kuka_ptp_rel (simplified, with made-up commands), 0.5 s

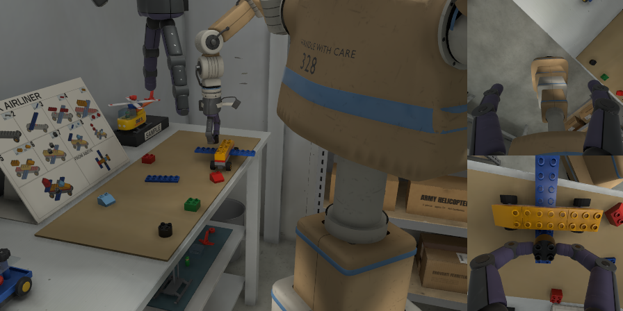R joints 71 114 -110 112 -54 -5 30, 81 -582 873, -2 1 -100, 58 82 0, 26, tips 0 -22 129, 0 20 129. L joints 142 -13 -133 71 -51 65 -93, 407 45 1195, 0 0 -100, 0 -100 0, 126, tips 0 75 146, 0 -74 147. Torso joints 568. Base. Camera 564 601 1326, -39 -84 -36, -91 42 0

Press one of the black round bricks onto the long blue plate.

R: PTP_REL {A1 0.12, A2 -1.21, A3 -5.08, A4 -0.92, A5 5.62, A6 -1.76, A7 -0.30}
R: GRIP(11.2)
